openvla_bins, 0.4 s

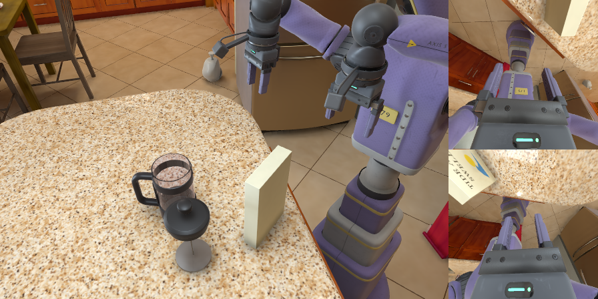R 76 -153 796, -4 76 65, -50 -58 65, 38. L 230 -53 633, 4 73 68, -69 -48 55, 68. Camera 736, -3 -73 -68

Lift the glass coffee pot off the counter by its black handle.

69 165 116 122 152 175 142 128 128 128 128 128 128 255
